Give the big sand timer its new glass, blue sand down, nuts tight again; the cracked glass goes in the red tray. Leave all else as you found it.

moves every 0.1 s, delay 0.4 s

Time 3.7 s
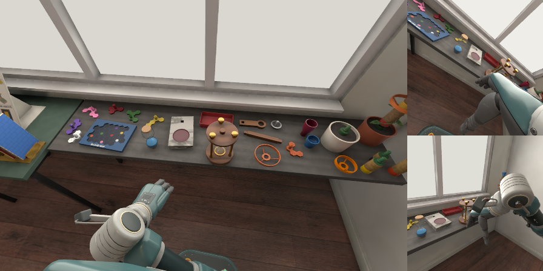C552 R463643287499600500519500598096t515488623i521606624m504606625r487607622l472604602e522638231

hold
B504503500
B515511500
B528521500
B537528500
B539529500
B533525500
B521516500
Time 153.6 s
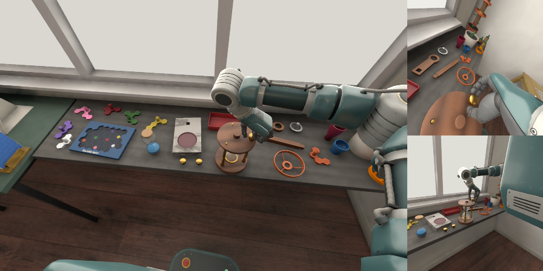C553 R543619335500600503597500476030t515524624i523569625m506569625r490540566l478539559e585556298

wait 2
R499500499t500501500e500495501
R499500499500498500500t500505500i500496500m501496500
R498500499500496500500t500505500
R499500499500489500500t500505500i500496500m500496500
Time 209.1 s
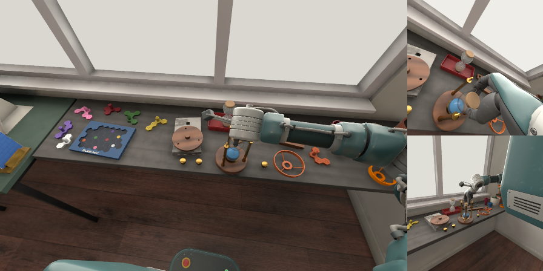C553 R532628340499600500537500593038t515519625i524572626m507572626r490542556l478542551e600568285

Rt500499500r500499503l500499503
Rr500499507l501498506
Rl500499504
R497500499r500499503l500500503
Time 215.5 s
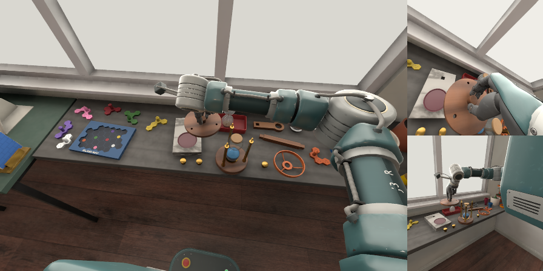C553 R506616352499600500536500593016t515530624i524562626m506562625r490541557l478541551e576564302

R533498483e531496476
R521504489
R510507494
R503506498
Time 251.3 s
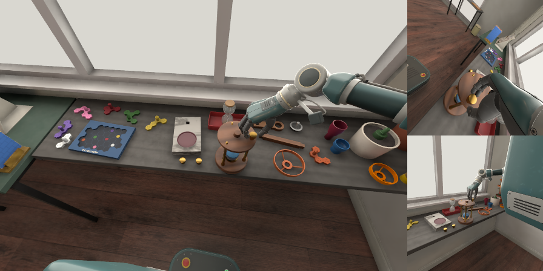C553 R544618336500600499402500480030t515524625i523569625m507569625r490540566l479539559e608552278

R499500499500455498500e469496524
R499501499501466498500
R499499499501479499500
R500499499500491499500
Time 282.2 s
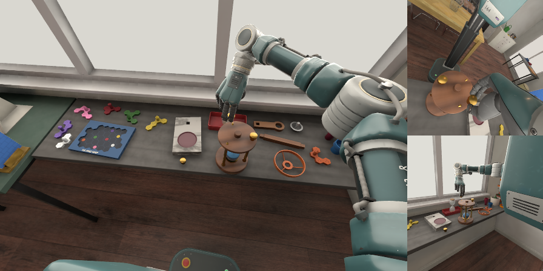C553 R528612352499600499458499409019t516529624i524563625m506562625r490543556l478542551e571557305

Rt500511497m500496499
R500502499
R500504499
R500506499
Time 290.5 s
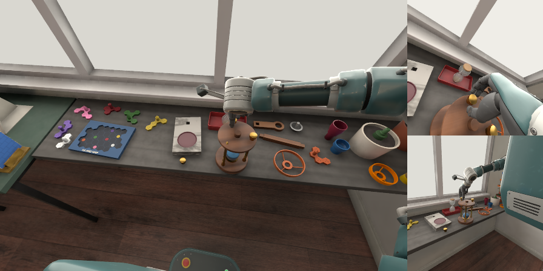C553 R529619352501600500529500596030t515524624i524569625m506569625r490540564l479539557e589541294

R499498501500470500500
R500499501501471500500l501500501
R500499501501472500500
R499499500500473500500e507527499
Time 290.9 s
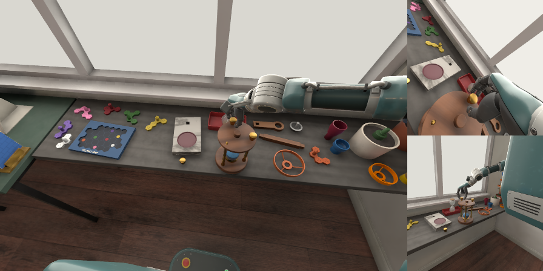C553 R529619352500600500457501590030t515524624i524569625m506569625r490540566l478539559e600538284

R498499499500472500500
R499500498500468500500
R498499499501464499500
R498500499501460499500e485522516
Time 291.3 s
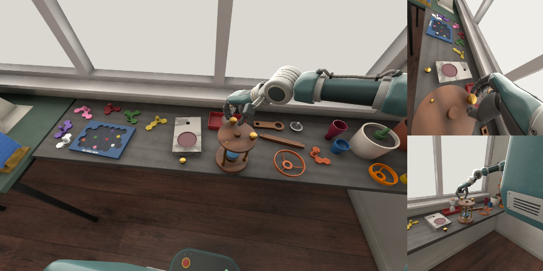C553 R529618353500600500424500565030t515524624i524569625m506569625r490540566l479539560e603543283

R498500499501455499500
R498499498500450500500e467514527
R498500498500448499500
R498500499501448499500
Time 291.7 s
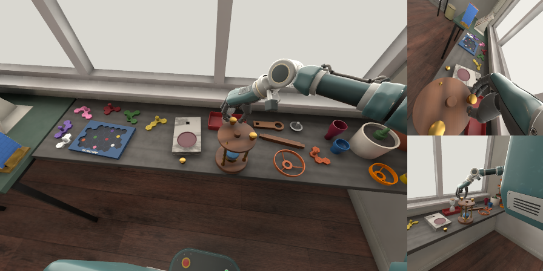C553 R529618353500600500403500526030t515524624i524569625m506569625r490540566l479539560e602552285

R499500499501449499500e452500527
R499500498501452498500
R499499498501462498500
R500499499500475498500
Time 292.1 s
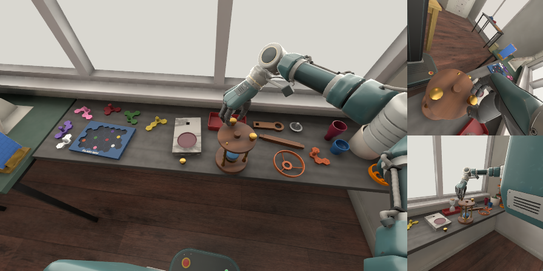C553 R529619352499600500416499445030t515524624i524569625m506569625r490540566l479539560e584560298

R501499499500488498500
hold
hold
hold
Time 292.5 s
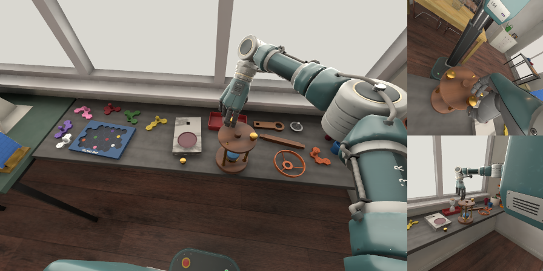C553 R529619352499600500456499410030t515524624i524569625m506569625r490540566l479539560e572559304

hold
hold
R498500499
hold
hold
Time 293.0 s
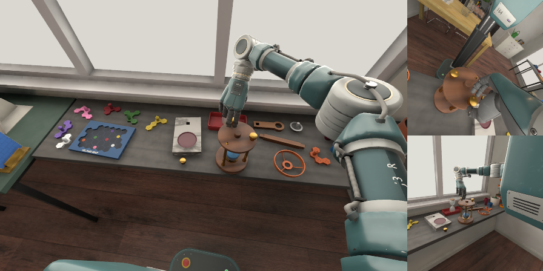C553 R529619352500600499461499408030t515524624i524569625m506569625r490540566l479539560e569558305

hold
Rt500504500i500497500m500497500
R499500499500502500500t500505500i500496500m500496500
R499499499500507500500t500505500
R499499499500516500500t499500500i500496501m500496501
R499500499500526501500t500499500i500496501m500496501
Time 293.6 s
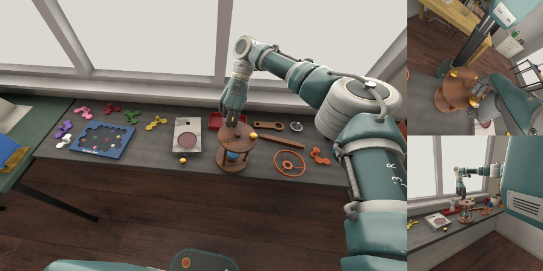C553 R529619352500600499461500408030t515524624i524569625m506569625r490540566l479539560e569558305

R499500499500537501500i500495500m500495500
R500500499500545500500t501502499i499498499m500499499
R500500500500547500500t501507498i499497498m500497498r500500499l500500499
R500500501500548501500t501511497i499495498m500495497r500500497l500500497
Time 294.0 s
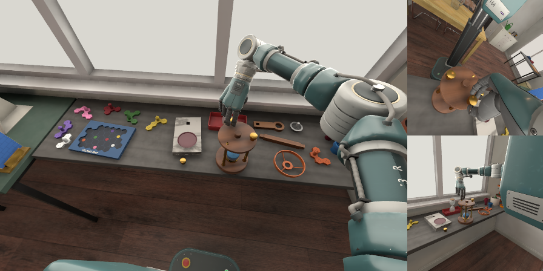C553 R529619352500600499441500419022t514527625i524564626m506564626r490540566l479539560e575560303

R499500501501548501500t501511497i499494498m500493497
R500501500501548501500t500510498r500500497l501500497
R500501501500548501500i499493498r500500497l501500498
R501502501500548500500l500500498
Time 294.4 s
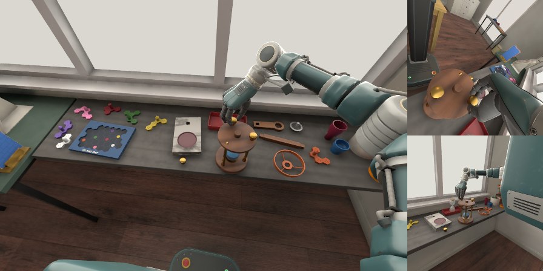C553 R529619352501600499403500475019t515529624i524562625m506564625r490540565l479539558e592562293

R501502501501547500500r500500497l500500498
R501503500502544499500
R502503499501544498500r500501497l500501498
R501502499499549500500
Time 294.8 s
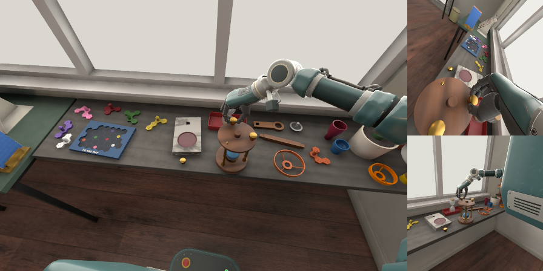C553 R529619353500600499411501545018t515530624i525562625m506564625r490540561l479540555e604558283

R501502499499551501500
R501503499500550501500t501509498m499492498r499501498l500501498
R500503499500549499500
R500502499500549499500
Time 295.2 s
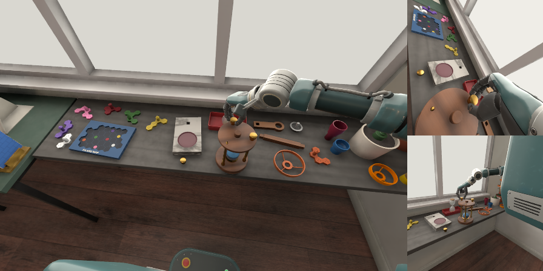C553 R529619352500600499459501591018t515530624i525562625m506565625r490541558l479540553e604552283

R501502498500548499500i498493498r500502499
R501502498499548499500
R500502498499548499500
R500502497499548499500
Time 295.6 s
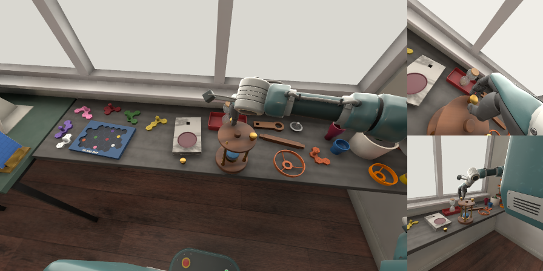C553 R529619353498600500531500595018t515530624i525562625m506564626r490542556l478541551e595556291

R500502497498548499500
R499503496498548499500
R499502496498548499500t499511497m500495498
R499501496498546499500
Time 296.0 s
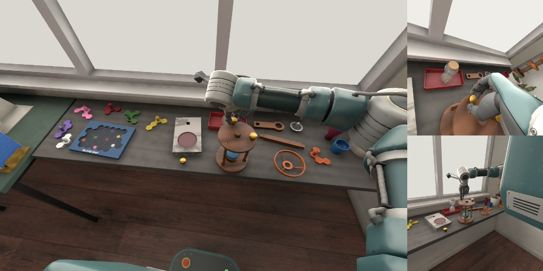C553 R529619353498600501586501551018t516529624i524562625m506563625r490543556l478541551e581561300

R498501497499538499500
R498500497499527500500
R498500496499514500500
hold
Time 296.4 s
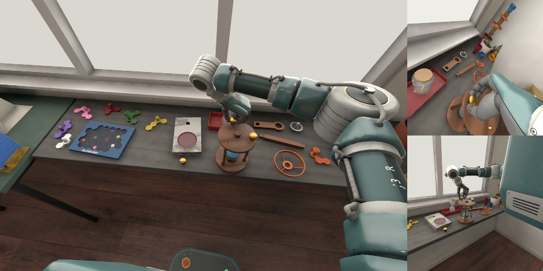C553 R529619353500600501599500483018t517529624i524562625m506563625r490543556l478541551e567558306

hold
R498501498t498508498i499496499m500496499
R499501498499498500500t499503500i500499500m500499500
R498501498500495500500t500499500i500501500m500501500
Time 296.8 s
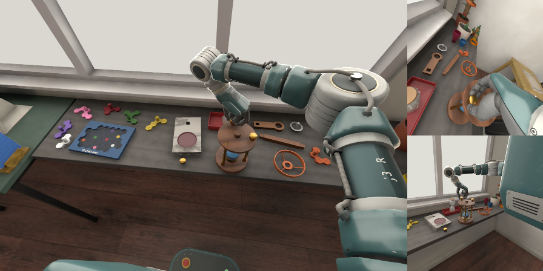C553 R529619353500600501591500459018t516529624i524562625m506563625r490543556l478541551e563555307

R498500498500491499500t500499500i500501500m500501500
R498500498499482499500t500498500i500502500m500502500
R499500499500471499500t500498500i500502500m500503500e508479497
R500500499500460499500t500497500i500503500m500504500
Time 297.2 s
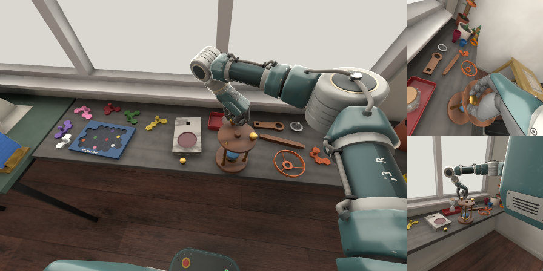C553 R529619353500600501592501462020t516528625i525563625m506564626r490543556l478541551e563555307

R500499499500453499500i500503500m500504500
R500499499500450500500t499499500i499503500r500499502l501498503e529485488
R500499499500449500500i499502500r500498506l500498505
R499499499501449499500r500498504l500499504e534487482
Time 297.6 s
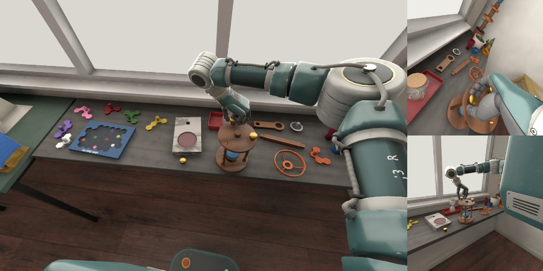C553 R529619353500600500600500502026t517526625i525566625m506567626r490543556l478541551e568548306

R499499499501449499500t499500500r500498506l500500502
R499499499500449499500r500499505l501500502e537494476
R500500500500449500500
R499499500500449500500r500500502l500500502e533498474
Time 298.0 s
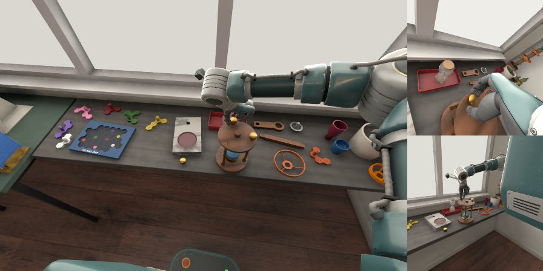C553 R529619353500600500577500564030t516524625i524569625m506569626r490542560l478539555e578544301

R500499500501451500500r500500501l500500502
R499498500501458500500r500500501e517494483
R499499501500466500500
R499499501500470500500l500500501
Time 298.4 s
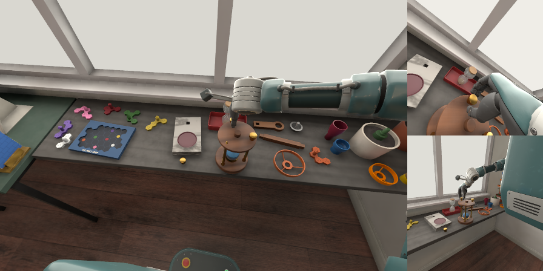C553 R529619352500600499501501600030t515524625i524569626m506569626r490540565l479539557e596540288

R500499501500471500500
R500498500501472500500
R499499500501472500500e507527499
R499500499500472500500
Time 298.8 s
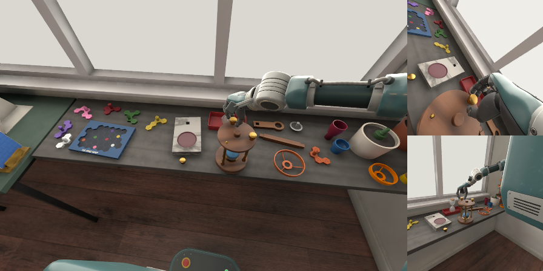C553 R529619352501600499447501585030t515524625i524569626m506569626r490540566l478539559e601538284

R499500498500468500500
R498499498500464500500
R498500499500460500500e485522516
R498500499501455499500
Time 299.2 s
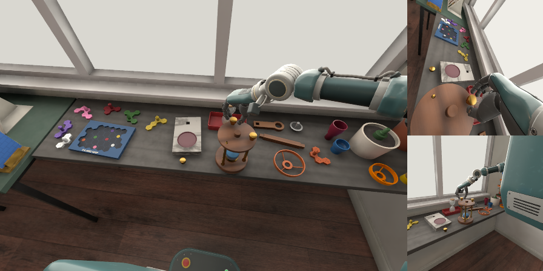C553 R529619353500600500417500556030t515524625i524569626m506569626r490540566l478539559e603546283

R497500499501451499500
R498500498501449499500e460509530
R498500498501448499500
R498499498501448499500
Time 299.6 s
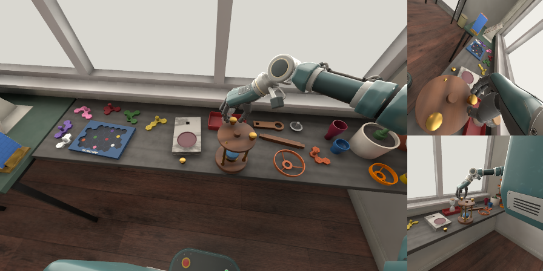C553 R529619353500600500400500500030t515524625i524569626m506569626r490540566l478539559e597556289

R499500498500452498500e453499522
R500500499500462498500
R500499499501475498500
R500499498501488499500
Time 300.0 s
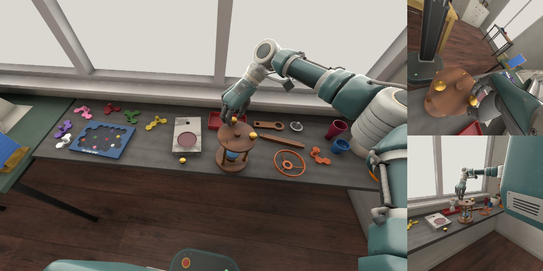C553 R529619352499600500428499430030t515524625i524569626m506569626r490540566l478539559e580559301

R500499499
R499500499500500499500
hold
Rt500505500i500496500m500495500
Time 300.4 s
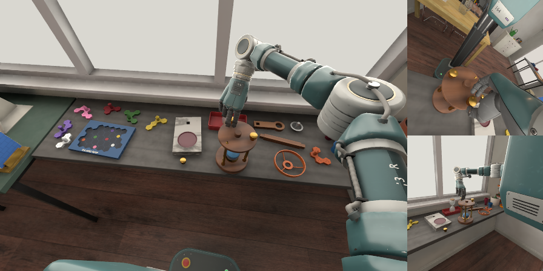C553 R529618352499600500461499408030t515524625i524569626m506569626r490540566l478539559e570558305

R499499500500502500500t500506500i500495500m500494500
R500499500500507500500t500501500i500494500m500494500
R500500499500516500500i500494500m500494500
R499500499500527500500i500494500m500494500
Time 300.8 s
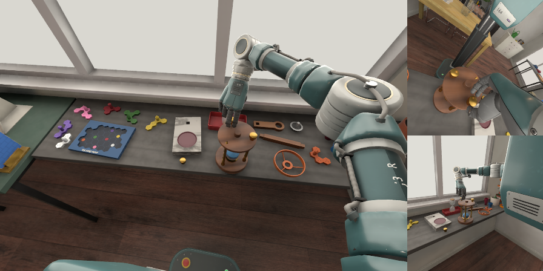C553 R529618352500600500461500408028t515525625i524568626m506568626r490540566l478539559e569558305

R500500500500537500500t500505499i500499499m500498499
R500500500500544500500t501509498i499498498m500497497r500500498l501500499
R500501501500548501500t501513497i499496498m500495497r500500497l501500497
R500501500500548501500i499494498m500493497r500500497
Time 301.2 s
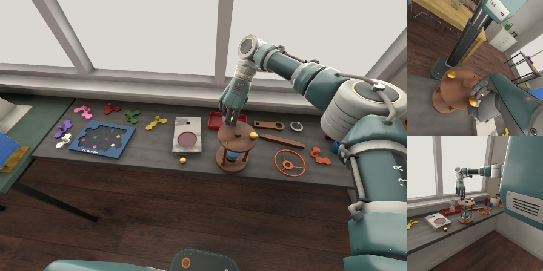C553 R529618352500600500446500416021t515526625i524562626m506563626r490540566l478539559e572559304

R500501500500548501500r500500497l501500497
R500501500500548500500m500492497r500500497
R501501500500548500500r500500497l500500498
R501502501501548500500r500500497l500500498
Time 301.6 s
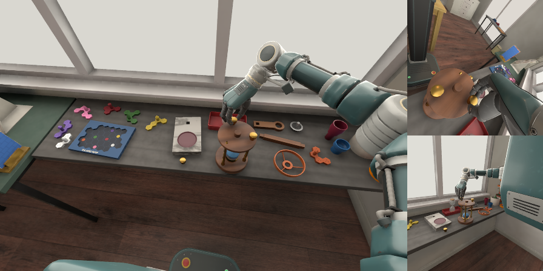C553 R529619353500600499403500475019t514529624i524563625m506563626r490540563l479539557e592561293

R501502500501547500500
R502502500502544499500i498493498r500501497l500501498
R502502499502544498500
R500502499500549501500
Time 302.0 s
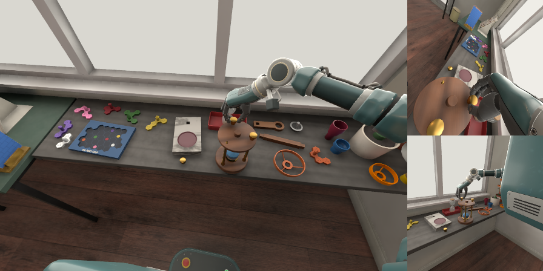C553 R529619353501600499410501545019t515529624i524562625m507563626r490540560l479540554e603557284

R500503499499552502500r499501499l500501499
R500502499500551501500
R500502499500549500500
R500502499500549499500r500502499l500501499
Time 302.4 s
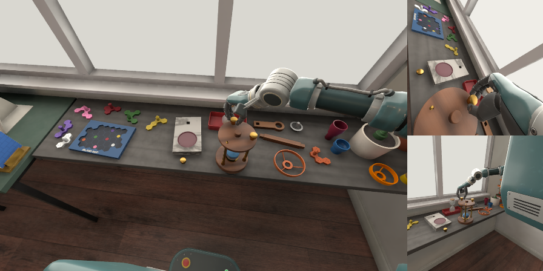C553 R529619353501600500458500591019t515529624i524562625m506563626r490541557l479540552e604551283

R500502499499549499500
R500502498499548499500
R499502498499548499500
R499501498499548499500
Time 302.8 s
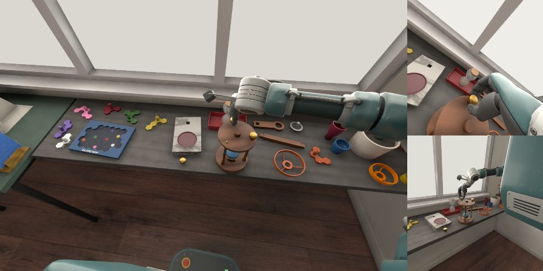C553 R529619353499600500531500595019t515529624i524562625m506563625r490542556l478542551e595555291

R499501498499548499500
R499502498499548499500
R498502497499548500500
R498501497500546500500i499495499m499494498
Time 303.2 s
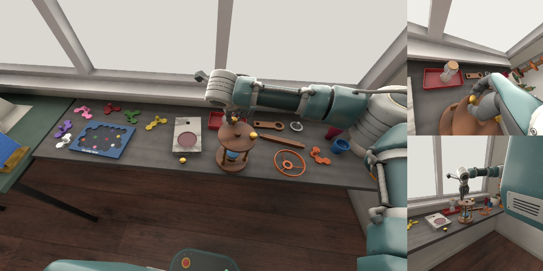C553 R529618353499600500586501551019t515529624i524562625m506562625r490543556l478542551e580560301

R498500498500537499500
R498500498499527500500
R498500498499515500500
hold
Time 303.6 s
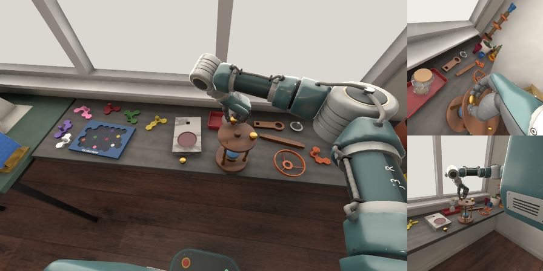C553 R530619353500600501599501483019t515528624i524562625m506562625r490543556l478542551e567558306

hold
R498501499500499500500t501508498i499495499m500496499
R498501499500497500500t500503500i500498500m500499500
R498500499500495500500t500499500i500501500m500501500
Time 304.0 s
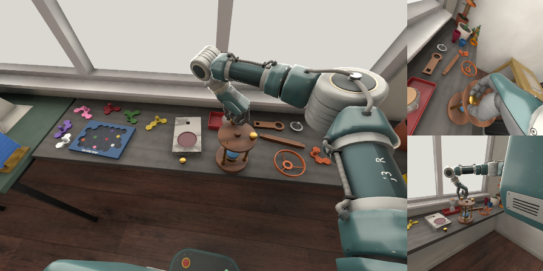C553 R530619353500600500591500459019t515529624i524562625m506562625r490543556l478542551e563555307

R499501499500492500500t500499500i500501500
R499501499500482500500t500498500i500502500m500502500
R499500499500471500500t500497500i500502500m500503500e509478497
R499499499500461499500t500496500i500504500m500505500
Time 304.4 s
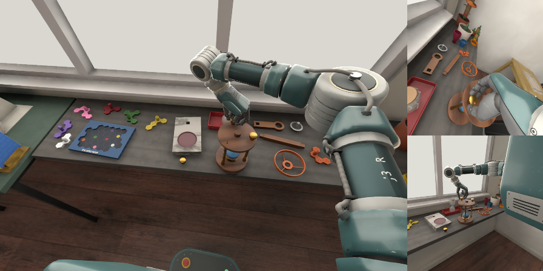C553 R530619353500600500592500462020t515528625i524563626m506563626r490543556l478542551e563555307

R499498499501453499500t500498500i500505500r500499501l500499501
R500499499501449499500i500503500r500500503l501497503e529486488
R500499499500449499500r500499504l501497504
R500499499500449499500m501501500r500497504l501499505e534488482
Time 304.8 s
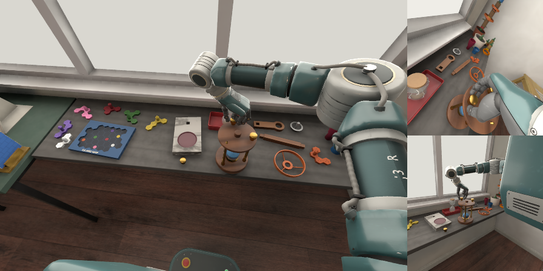C553 R529619353500600500600500502027t515525625i524566626m506567626r490543556l478542551e568549306

R499499499500449500500r500498505l500500503
R499499499500449500500r500500504l500500502e537494476
R500500500501450500500r500500504l500500502
R499499500501450500500r500500502e533498474
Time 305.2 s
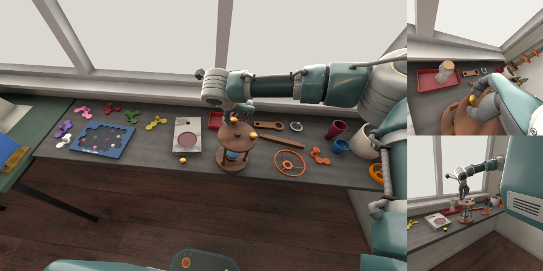C553 R530619353500600500570500571030t515524624i524569626m506569626r490541560l479539555e581543299

R499499500500450500500r500500502l500500502
R499498500500458500500r500500501e517494483
R500499501501466500500l501500501
R499499500501470500500
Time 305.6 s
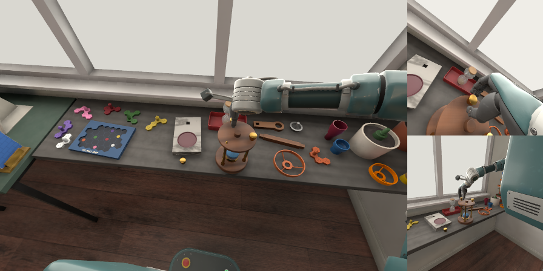C553 R529619353500600500501500600031t515524624i524569626m507570626r490540565l478539558e596541289

R500499500500471500500
R500498501500472500500
R499499501501472500500e507526499
R499500499500472500500
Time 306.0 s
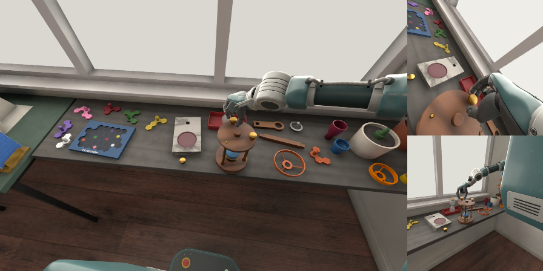C553 R529619353500600500447500585031t515524624i524569626m507570626r490540566l479539559e601538283

R499500498500468500500
R498499498501464500500
R498500498501460499500
R498500499500455499500e476517521
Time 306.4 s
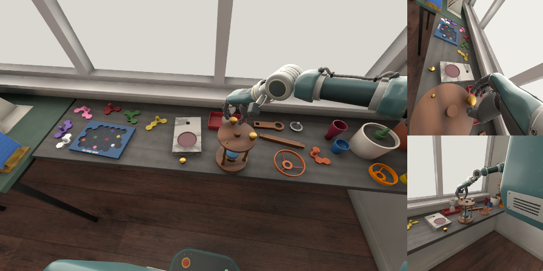C553 R529619353500600500417500556031t515524624i524569626m507570626r490540566l479539559e603547283

R497500499500450499500
R497499499501448499500e460508528
R498500498501448499500
R499500498501449499500e452501527
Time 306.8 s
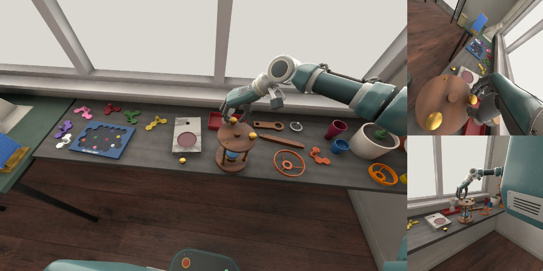C553 R529619353500600500400500500031t515524624i524569626m507570626r490540566l479539559e597557289

R499501498500452498500
R499499499501462498500
R499499499501475498500
R501499499500488498500e485495505
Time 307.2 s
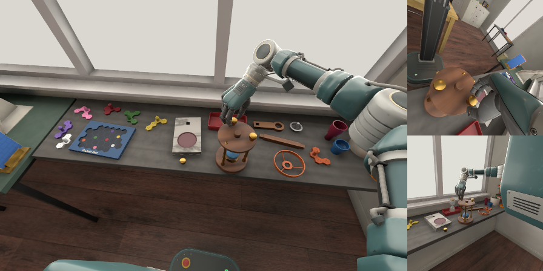C553 R529619352499600500428499430031t515524624i524569626m507570626r490540566l479539559e579559301

hold
R499499499
hold
Rt500504500i500494500m500495500
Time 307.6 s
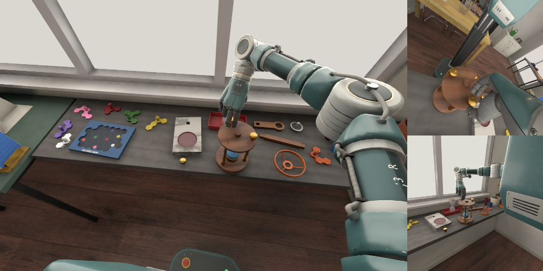C553 R529619352499600499461499408031t515524624i524569626m507570626r490540566l479539559e569558305

R499500499501502500500t500505500i500493500m500494500
R500500499501507500500t500505500i500493500m500494500
R500500499500516500500t499500500i499493500m500494500
R499500499500527500500t500499500i499498500m500494500
